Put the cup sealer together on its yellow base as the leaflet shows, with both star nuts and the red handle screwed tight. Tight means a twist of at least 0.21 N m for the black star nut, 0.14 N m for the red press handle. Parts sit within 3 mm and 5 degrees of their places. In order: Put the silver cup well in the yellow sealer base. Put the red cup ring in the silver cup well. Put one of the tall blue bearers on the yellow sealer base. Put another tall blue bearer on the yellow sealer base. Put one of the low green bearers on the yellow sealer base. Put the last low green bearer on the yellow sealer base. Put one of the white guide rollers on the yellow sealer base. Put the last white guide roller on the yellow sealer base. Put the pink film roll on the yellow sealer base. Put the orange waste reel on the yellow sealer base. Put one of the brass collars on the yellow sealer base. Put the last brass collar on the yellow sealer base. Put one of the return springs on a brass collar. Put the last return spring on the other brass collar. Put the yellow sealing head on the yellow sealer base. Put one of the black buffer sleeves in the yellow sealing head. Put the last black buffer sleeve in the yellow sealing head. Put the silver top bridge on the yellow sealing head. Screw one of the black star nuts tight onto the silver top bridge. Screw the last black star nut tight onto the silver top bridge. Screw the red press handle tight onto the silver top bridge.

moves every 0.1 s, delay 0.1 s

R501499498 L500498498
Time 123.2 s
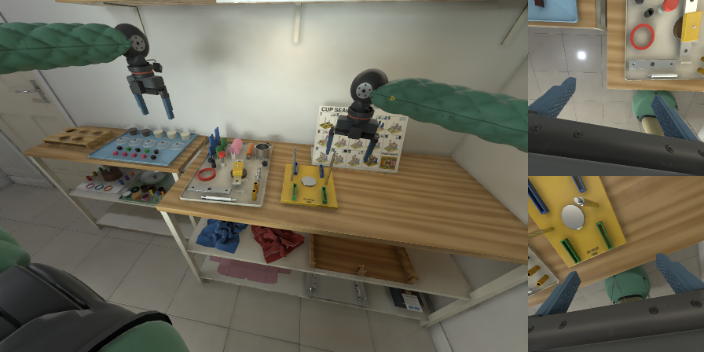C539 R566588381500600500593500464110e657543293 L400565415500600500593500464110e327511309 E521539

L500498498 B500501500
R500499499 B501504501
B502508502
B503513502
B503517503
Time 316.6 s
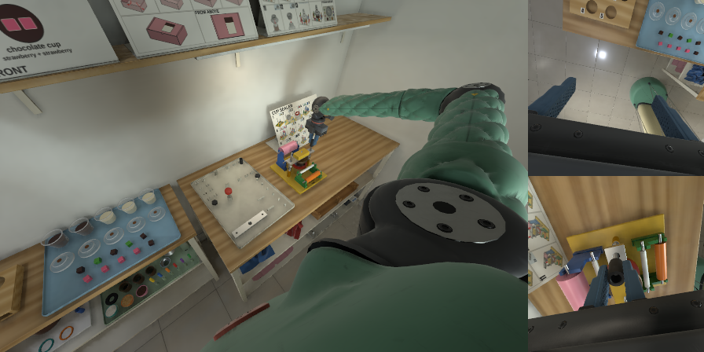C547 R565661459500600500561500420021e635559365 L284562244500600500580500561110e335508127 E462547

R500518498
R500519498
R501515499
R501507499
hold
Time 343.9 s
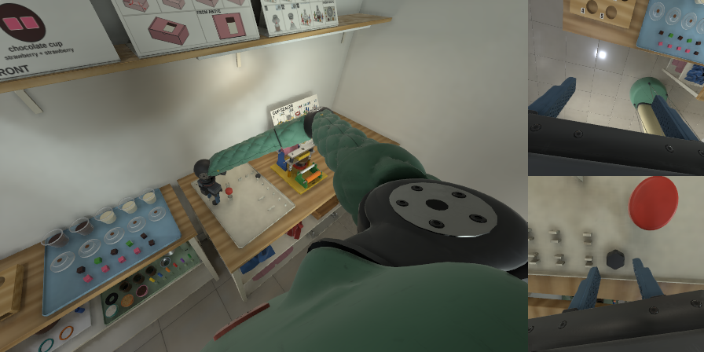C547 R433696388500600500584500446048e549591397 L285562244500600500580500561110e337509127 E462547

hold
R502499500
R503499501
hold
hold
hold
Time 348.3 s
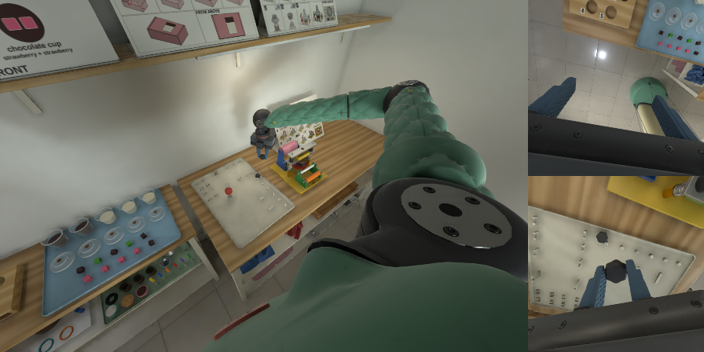C547 R497661431499600499594500466029e608565384 L284562244500600500580500561110e336509127 E462547

R551489525500496499500e522493487
R550490524500496500500e519495488
R550488524501496500500
R551488522501496500500
R552489521500495500500
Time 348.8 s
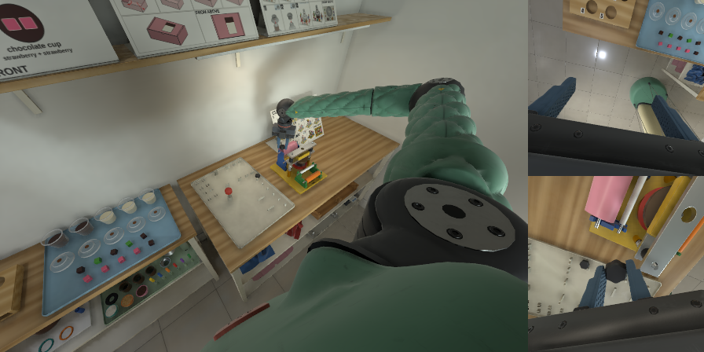C547 R524656445500600499596500474029e622560376 L284562244500600500580500561110e336509127 E462547

R552489520500495500500
R552489518500496500500
R553491517500496499500
R553495515500496499500
R544501512501496500500
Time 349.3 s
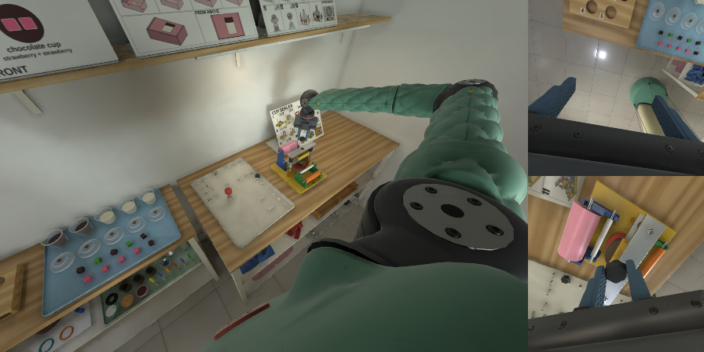C547 R554651456500600499598500483029e635557365 L284562244500600500580500561110e336509127 E462547

R530509507
R515510503
R506505501
hold
hold
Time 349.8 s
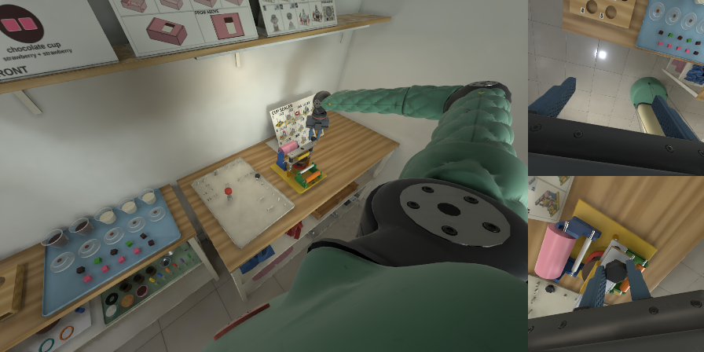C547 R565655460500600500599500485029e636558363 L284562244500600500580500561110e335508127 E462547

R500498498500499500500
hold
R500498498500500500500
hold
hold
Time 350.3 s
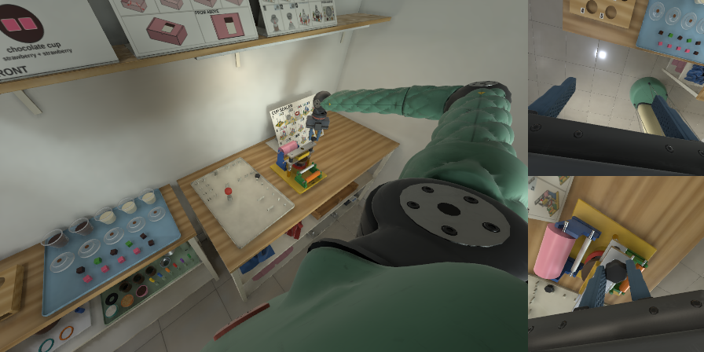C547 R565654459500600500599500486029e637558363 L284562244500600500580500561110e335508127 E462547

R500501499
R500504499
R500508499
R500510499
R500507499
hold
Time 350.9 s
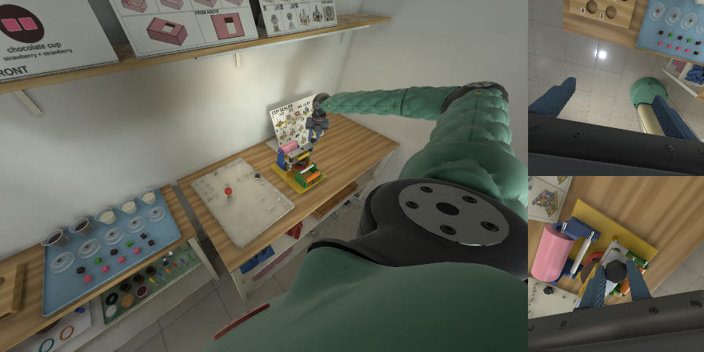C547 R565657460500600500599500486029e636558365 L284562244500600500580500561110e336508128 E462547

hold
hold
R501503500
R501496501
R500495500
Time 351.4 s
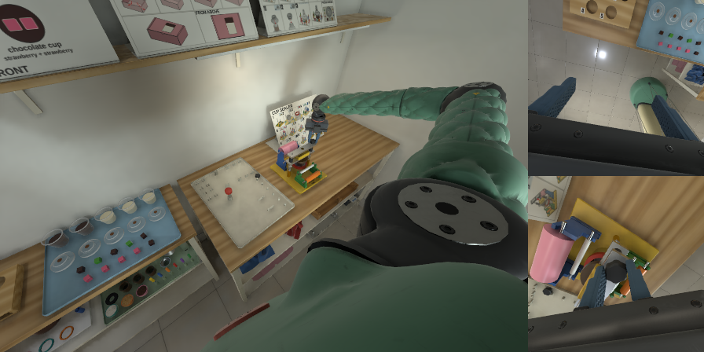C547 R565658460500600500599500486029e636558365 L284562244500600500580500561110e336508128 E462547

hold
R500495499
R501495498
R502496497
hold
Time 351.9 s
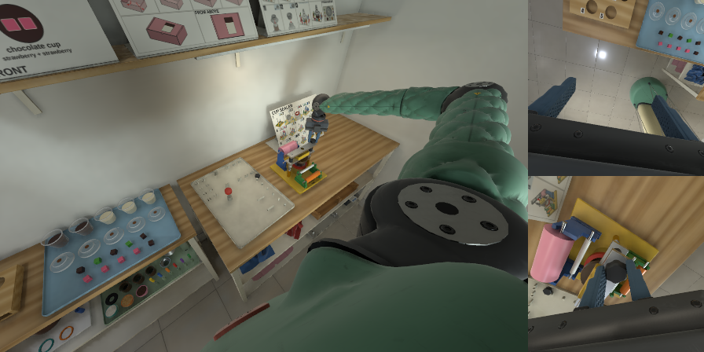C547 R565658459500600500599500486029e636558364 L284562244500600500580500561110e335508127 E462547

R503498499
R503498500
R502498500
R502498501
R501498501
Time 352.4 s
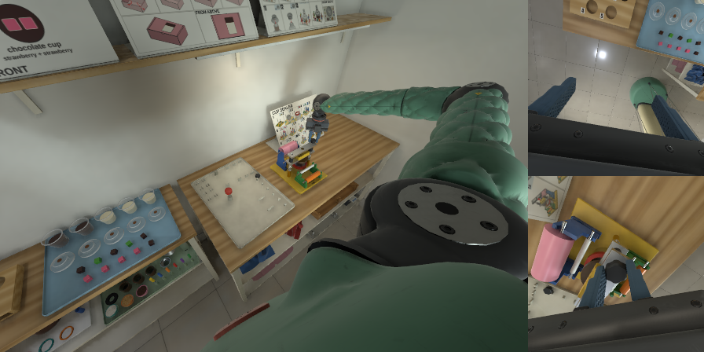C547 R565658459499600499599501486029e636558364 L284562244500600500580500561110e336509127 E462547

R500499501
R501501500
R501503499
R502503499
R502501499
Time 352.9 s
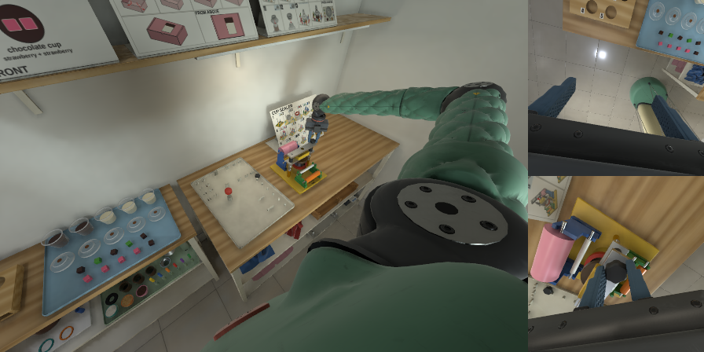C547 R565658460499600499599501486029e636558365 L284562244500600500580500561110e336508128 E462547

hold
hold
R502501499500522500500
R501501499500544500500
R501501499500554499500e494499507
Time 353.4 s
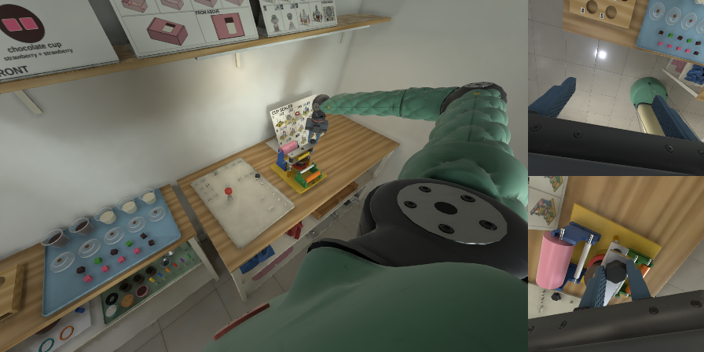C547 R565658460499600500594500466029e636558365 L284562244500600500580500561110e336508128 E462547

R502501499500555499500
R501501500500555500500
R502501500500556500500
R501501500500555499500
R501500500500554499500
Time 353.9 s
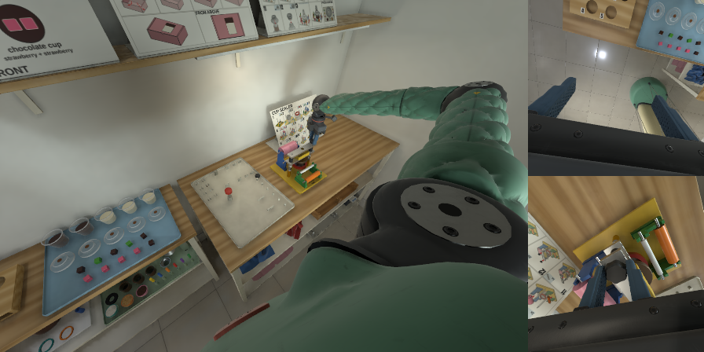C547 R565658460500600500513500401029e636558365 L284562244500600500580500561110e336508128 E462547

R501500500500555500500
R501500500500556500500
R501500500500556500500
R501500500500555500500
R501500500500556500500e495499506
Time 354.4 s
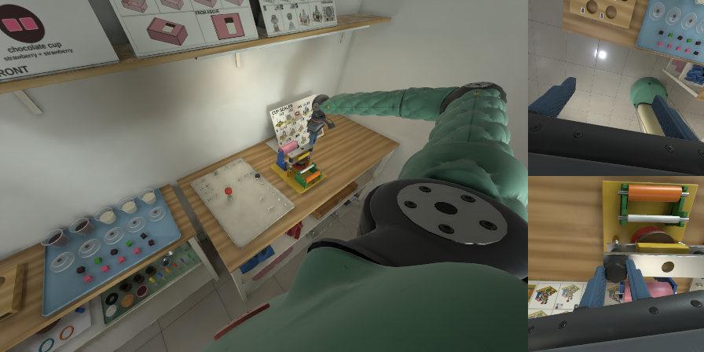C547 R565658460500600500424500435029e636559365 L284562244500600500580500561110e336508128 E462547

R501500500500555500500
R501500501500555500500
R501500501500554500500
R501500501500555499500
R501500501500556499500
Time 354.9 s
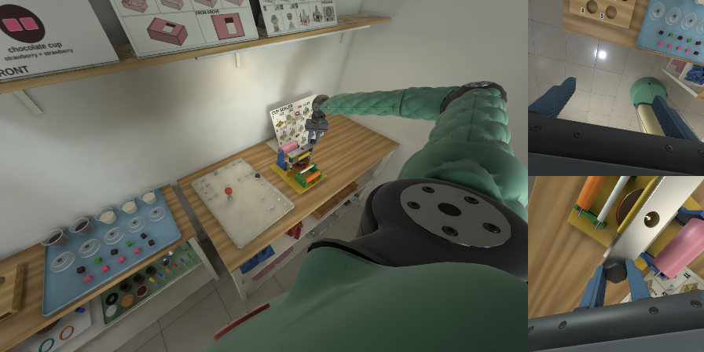C547 R564658460500600500402500518029e636558365 L284562244500600500580500561110e336508128 E462547

R501500501500556500500
R502500501500556499500
R502500501500555499500
R502500501500556499500e494499507
R502500500500554499500
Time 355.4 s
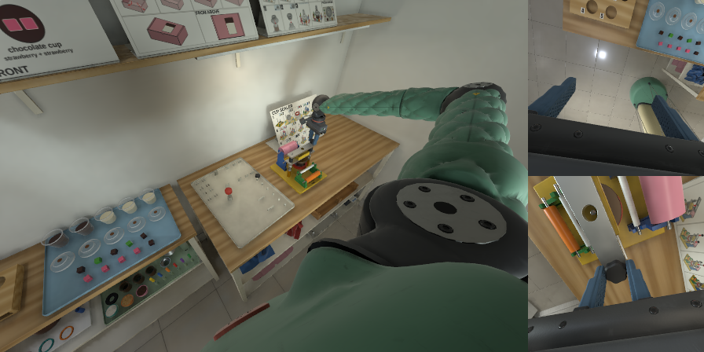C547 R564659460500600500463500593029e636559365 L284562244500600500580500561110e336508128 E462547

R501500500500555500500
R502500500500555500500
R502500500499551499500
R502500500499532500500
R501500500500512500500
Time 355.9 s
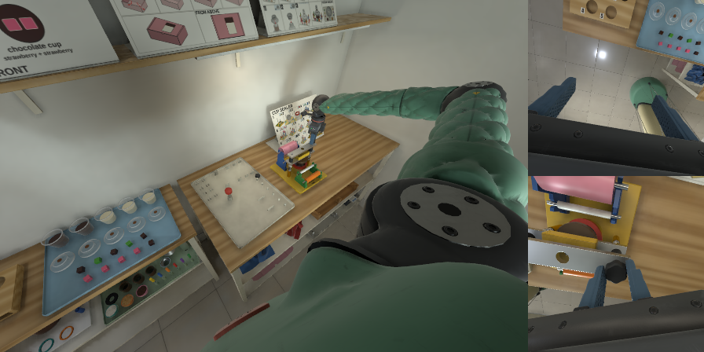C547 R564659460500600500553500585029e636558365 L284562244500600500580500561110e336508128 E462547

hold
hold
R501500500500500500515
hold
hold
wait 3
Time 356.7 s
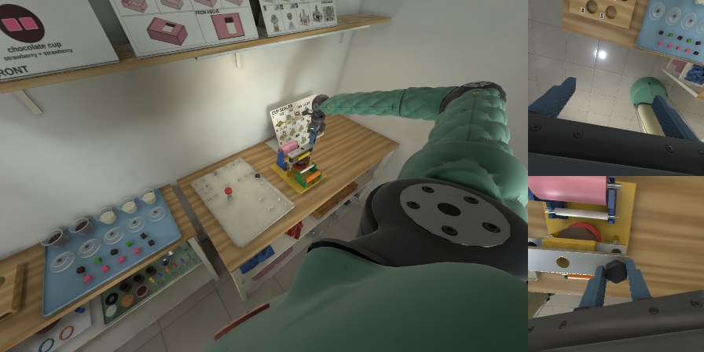C547 R564659460500600500557500582035e635558365 L284562244500600500580500561110e336508128 E462547

R501499499
hold
R500497498500497500500
R499497498500478500500
R500498499500457500500
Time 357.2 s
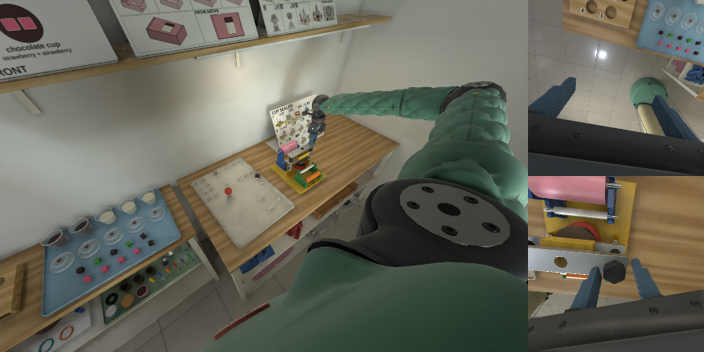C547 R565659460500600499553501585044e635558365 L284562244500600500580500561110e335508127 E462547

R500499499500447500500
R500499499500445501500
R500498499500444501500e496500504
R501498499501445500500
R500497499501446500500
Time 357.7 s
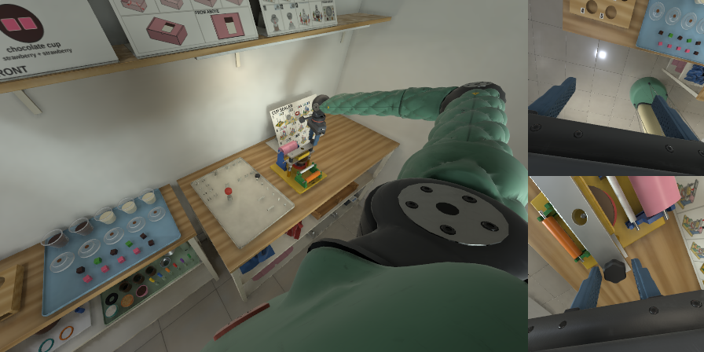C547 R565659460500600499452500588044e635558365 L284562244500600500580500561110e335508127 E462547

R500498498500445500500
R500498498500445500500
R500498499500446501500
R500498499500445501500e495499506
R500498499500444500500
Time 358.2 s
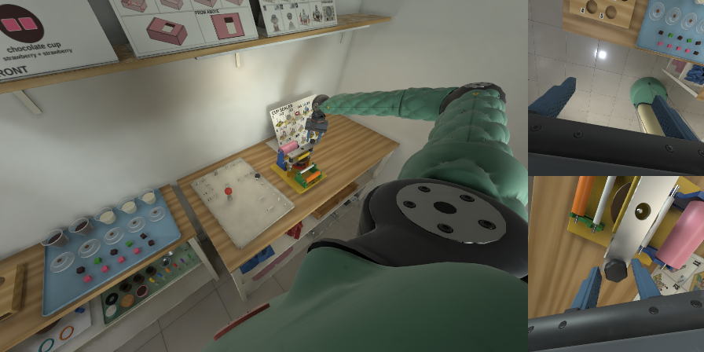C547 R565659460500600499401500516044e635559365 L284562244500600500580500561110e335508127 E462547

R500498499501445500500
R500499498500445500500
R500498499500446501500
R500498499500446501500
R501498499500444500500
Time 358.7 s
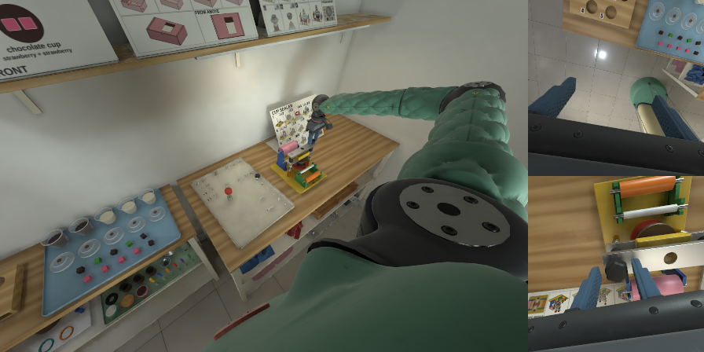C547 R565659460500600499442499418044e635558365 L284562244500600500580500561110e336508127 E462547

R500498499500446500500
R500498499500445501500e495499506
R500498498500445501500
R500497499501445500500
R501499498500446500500
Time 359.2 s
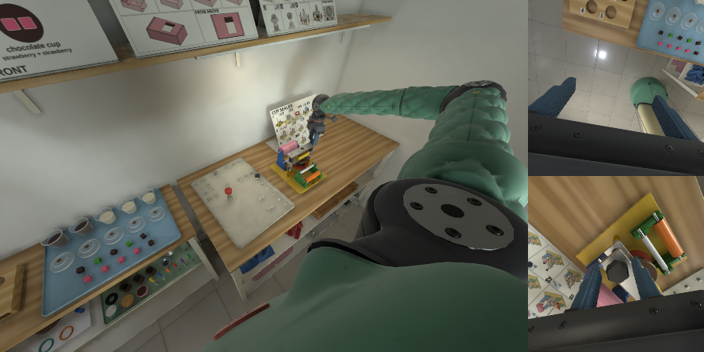C547 R565658460500600499529499404044e635558365 L284562244500600500580500561110e336508127 E462547

R500498499500446500500
R500498499500446501500
R500498499500446501500
R500498499500448500500
R500498498500467500500
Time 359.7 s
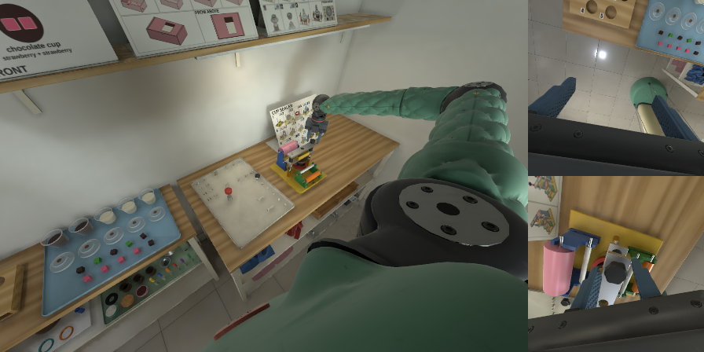C547 R565658460500600499596500472044e636558364 L284562244500600500580500561110e335508127 E462547

R500498498500487500500
hold
hold
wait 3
R499498498
hold
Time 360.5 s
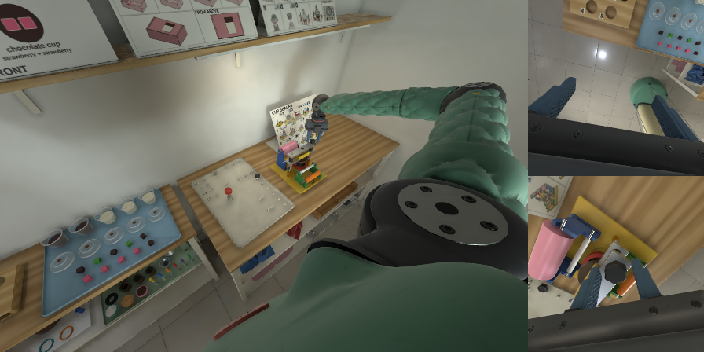C547 R565658460500600499600500492044e636558364 L284562244500600500580500561110e336508127 E462547

hold
hold
R500498498500500500460
R500498498500500500460
R500498499500500500462
hold
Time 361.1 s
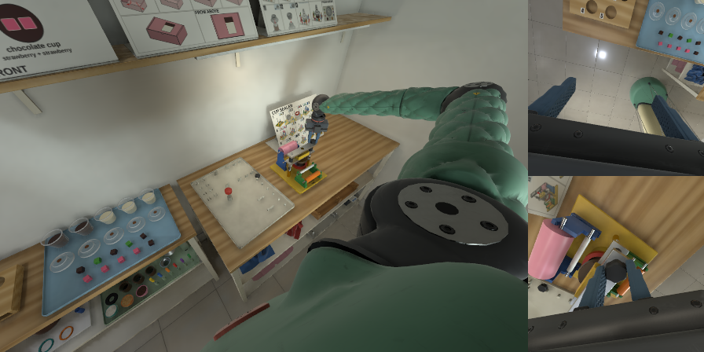C547 R564658459500600499600500492029e636558364 L284562244500600500580500561110e335508127 E462547

R500498499501511500500
R500498499500532500500
R500498499500548500500e495499506
R500498499500553499500
R500498499500555499500
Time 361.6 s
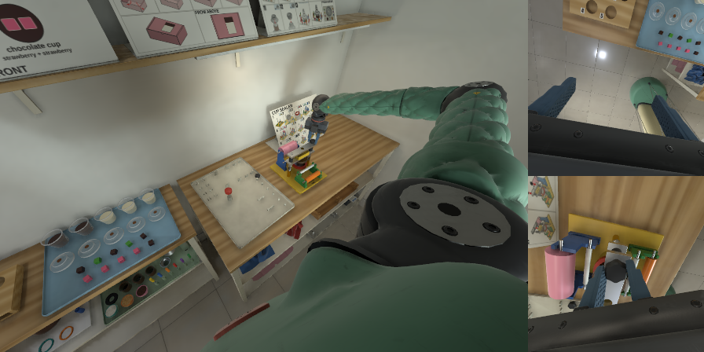C547 R564658459500600499578500437029e635558365 L284562244500600500580500561110e335508127 E462547

R500498499500555499500
R500498499500556499500
R500498499500556499500
R500498499500555499500
R500498499500554499500
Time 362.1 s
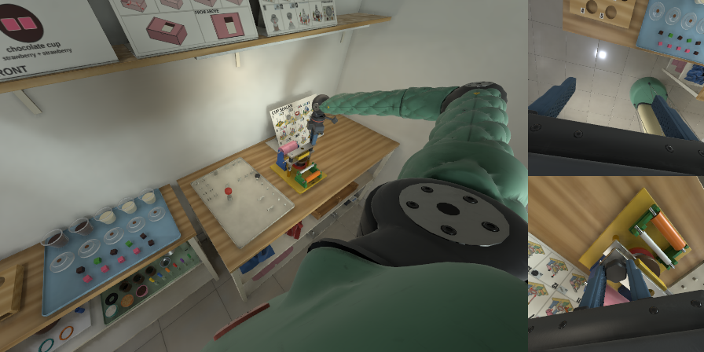C547 R564658459500600500498500400029e636558364 L284562244500600500580500561110e335508127 E462547

R500498499500555500500e494499507
R500498499500554500500
R500498499500555500500
R500499499500556500500
R500499498499556500500
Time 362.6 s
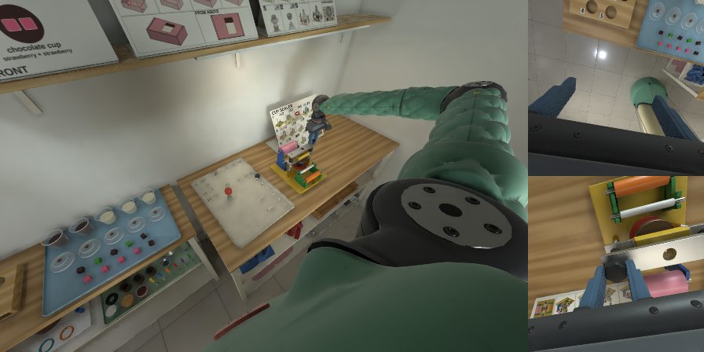C547 R564659459500600500415500448029e636558365 L284562244500600500580500561110e335508127 E462547

R500499498499555500500
R500499498499554500500
R500499498500555500500
R500499498500556500500
R500499499499556500500
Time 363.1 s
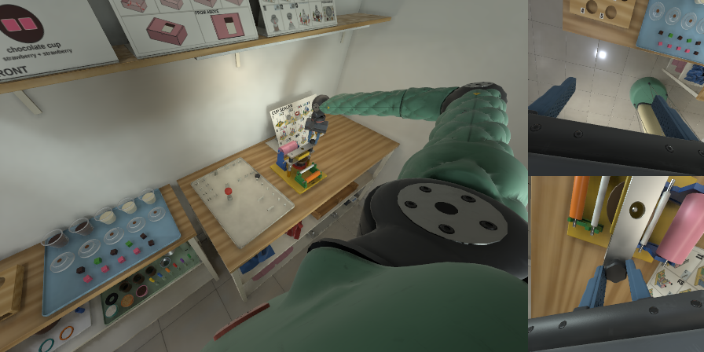C547 R564659459500600500410500544029e636558364 L284562244500600500580500561110e335508127 E462547

R499499499499555500500e494498507
R499499499500555500500
R499499499500555499500
R500499499500555499500
R500499499500555500500
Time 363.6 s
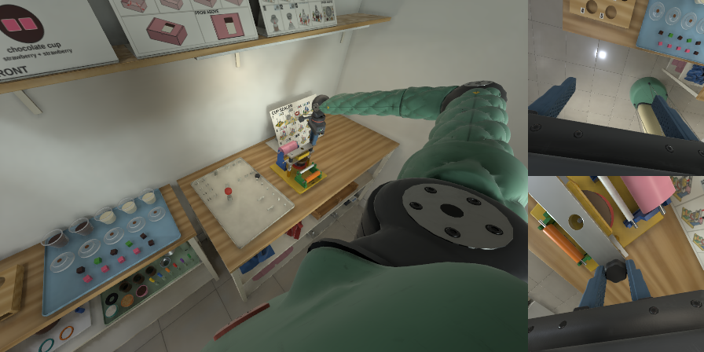C547 R564659460500600500490500600029e635558365 L284562244500600500580500561110e335508128 E462547

R500499499500555500500
R500499499500545500500
R499499499500524500500
hold
hold
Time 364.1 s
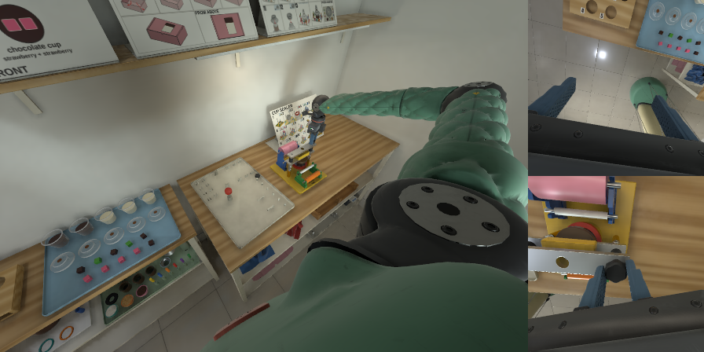C547 R564659459500600500558500582029e635558365 L284562244500600500580500561110e335508128 E462547

R499499499500500500515
hold
hold
R500498499
R501497498500497500500
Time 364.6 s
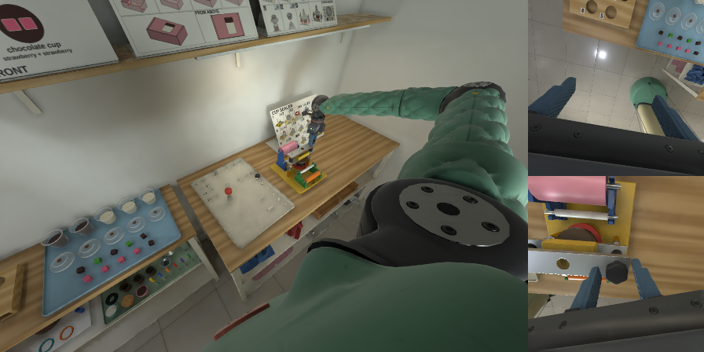C547 R564659459500600500558500581044e635558365 L284562244500600500580500561110e335508127 E462547

R501497498500480500500
R501498499500460500500
R500499499500448500500
R500499499500446501500
R500498499500446501500
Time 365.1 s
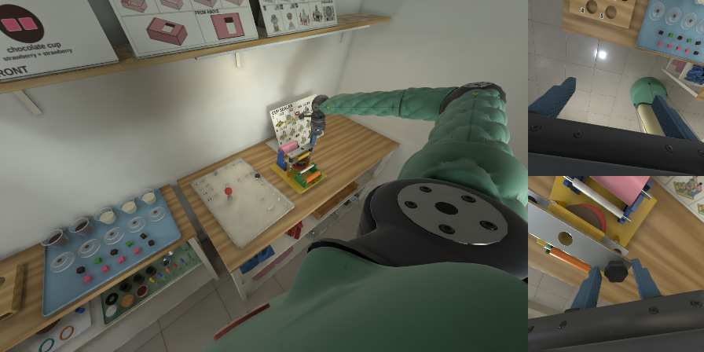C547 R564659459500600499503501600044e635559365 L284562244500600500580500561110e335508127 E462547

R500498499500447500500e495498506
R500498498500447500500
R500497499501447500500
R501499498500447500500
R500498499500447501500
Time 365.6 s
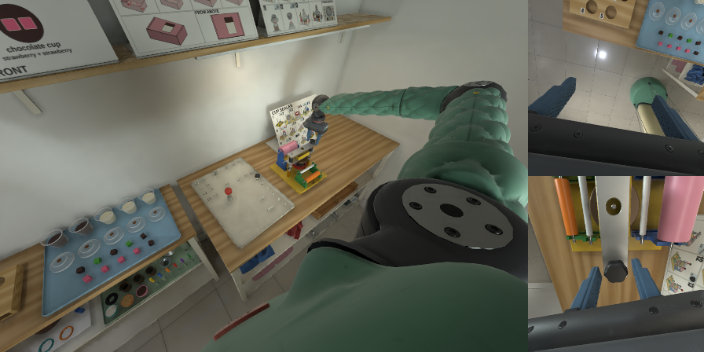C547 R564659459500600500419500559044e635558365 L284562244500600500580500561110e336508127 E462547

R500498499500446501500
R500498499500446500500
R500498499500447500500
R500498499500446501500
R500498498501446501500
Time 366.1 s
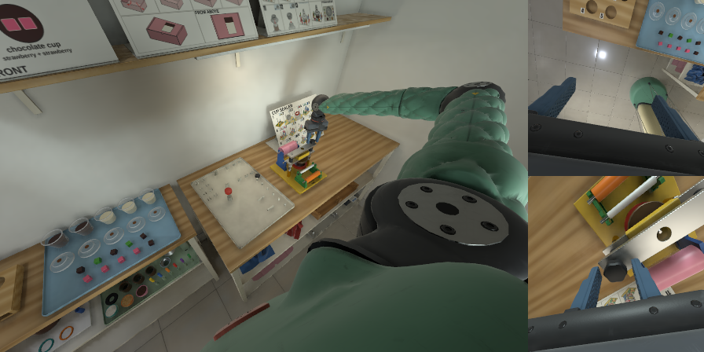C547 R564659459500600499411499455044e635559365 L284562244500600500580500561110e336508127 E462547

R500498498501447500500e495499506
R500499498500446500500
R500498500500447501500
R501499499500446501500
R500498499500447500500
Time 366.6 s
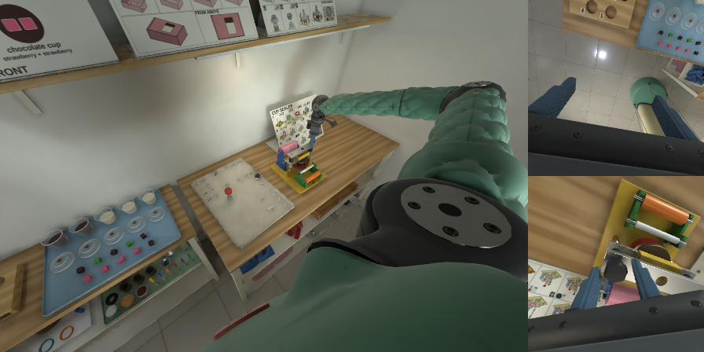C547 R564659459500600499477499403044e635558365 L284562244500600500580500561110e335508127 E462547

R500498498500447500500
R500498499500447500500
R500498499500447500500
R500498499500448501500
R500498498500466501500
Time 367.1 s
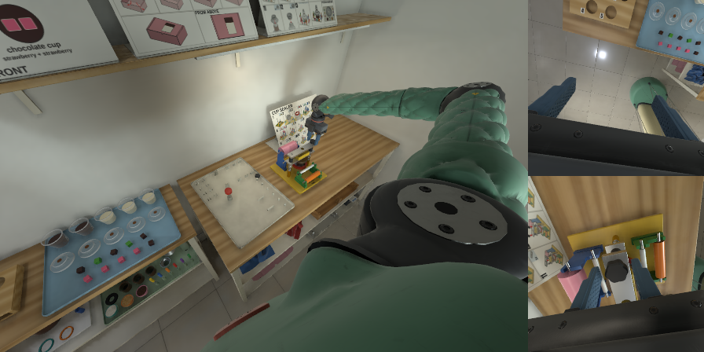C547 R564659459500600499574500433044e635559365 L284562244500600500580500561110e335508127 E462547

hold
R500498499
hold
R500498499500500500460
R500498499500500500460
R500498499501500500460
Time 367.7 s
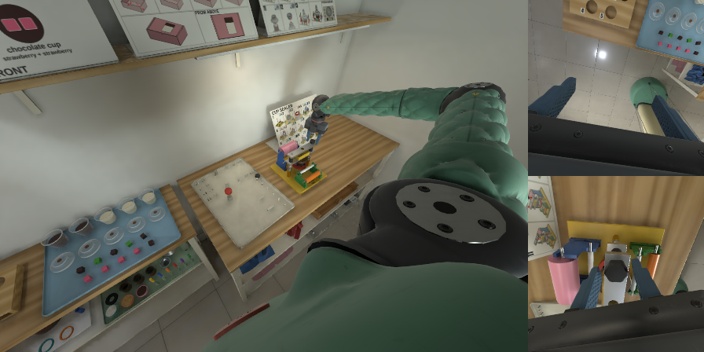C547 R564659459500600499582500442038e635559364 L284562244500600500580500561110e335508127 E462547

R500498499501500500462
R500498499500500500500
hold
R500498499500502500500
R500498499500520500500e495498506
R500498499500540500500
